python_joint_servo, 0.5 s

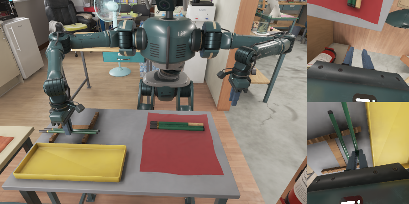R joints 99 62 -113 87 -85 75 -68, 485 -399 55, 0 0 -100, 100 3 0, 9. L joints 103 78 -100 133 94 -91 -36, 321 298 135, -1 0 -100, -100 0 1, 26. Torso joints 349. Base. Camera 1064 -5 595, -84 -6 -55, -7 100 0
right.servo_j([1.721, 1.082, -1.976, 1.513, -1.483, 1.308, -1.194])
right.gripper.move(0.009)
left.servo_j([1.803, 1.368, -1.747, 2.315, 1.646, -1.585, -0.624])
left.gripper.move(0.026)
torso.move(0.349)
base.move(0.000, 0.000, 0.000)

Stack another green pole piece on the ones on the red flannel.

right.servo_j([1.772, 0.931, -1.995, 1.808, -1.510, 1.295, -0.756])
right.gripper.move(0.006)
left.servo_j([1.802, 1.368, -1.748, 2.314, 1.645, -1.584, -0.625])
